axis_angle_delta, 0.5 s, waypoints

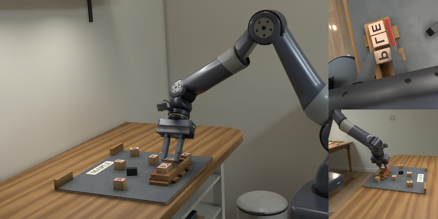R 515 198 63, -10 57 -81, 99 17 0, 31. Camera -229 1290 485, 56 -81 -20, -83 -56 -5

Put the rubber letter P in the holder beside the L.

position: -0.1 0.4 -0.6; gripper: 2.0
